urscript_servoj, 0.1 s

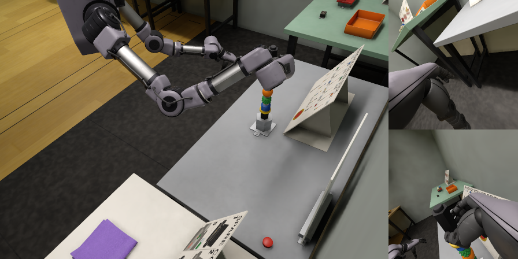R joints 38 40 81 89 -79 21, 613 -353 1075, -6 85 -52, 100 8 1, 28, tips 15 24 124, 22 67 125, 5 66 125, -12 43 55, -28 40 51. L joints 24 -10 52 -15 -40 10, 613 171 668, 0 0 -100, -100 0 0, 96, tips 15 12 123, 26 -105 124, 5 -106 125, -16 -106 122, -40 -102 103. Torso joints 429. Base. Camera 194 -1187 1705, 8 68 -73, 97 -21 -8
servoj([0.6697, 0.7009, 1.4210, 1.5604, -1.3862, 0.3679]) # right
rq_move(181) # right
set_thumb([0.015, 0.024, 0.124]) # right
set_index([0.022, 0.067, 0.125]) # right
set_middle([0.005, 0.066, 0.125]) # right
set_ring([-0.012, 0.043, 0.055]) # right
set_little([-0.028, 0.040, 0.051]) # right
servoj([0.4273, -0.1770, 0.9056, -0.2700, -0.7018, 0.1697]) # left
rq_move(0) # left
set_thumb([0.015, 0.012, 0.123]) # left
set_index([0.026, -0.105, 0.124]) # left
set_middle([0.005, -0.106, 0.125]) # left
set_ring([-0.016, -0.106, 0.122]) # left
set_little([-0.040, -0.102, 0.103]) # left
set_torso([0.429])
set_base([0.000, 0.000, 0.0000])

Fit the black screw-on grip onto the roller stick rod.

servoj([0.4992, 0.7609, 1.6518, 1.4384, -1.1557, 0.6156]) # right
rq_move(221) # right
set_thumb([0.017, 0.043, 0.119]) # right
set_index([0.021, 0.058, 0.122]) # right
set_middle([0.005, 0.059, 0.122]) # right
set_little([-0.027, 0.040, 0.051]) # right
servoj([0.4245, -0.1768, 0.9097, -0.2694, -0.7034, 0.1683]) # left
set_base([0.000, 0.000, -0.0001])
